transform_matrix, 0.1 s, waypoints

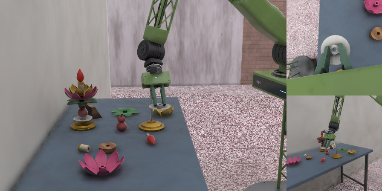R 753 155 910, 3 59 -80, 100 -4 1, 25. Base. Camera 1171 1495 1333, -24 -93 -26, -97 26 -2
matrix: 0.027 0.999 0.028 0.753 0.803 -0.038 0.595 0.155 0.595 0.006 -0.803 0.910; gripper: 0.025
base: 0.000 0.000 0.000

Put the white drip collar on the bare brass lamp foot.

matrix: 0.038 0.999 0.025 0.751 0.807 -0.045 0.589 0.095 0.590 -0.002 -0.808 0.952; gripper: 0.021
base: 0.000 0.000 0.001
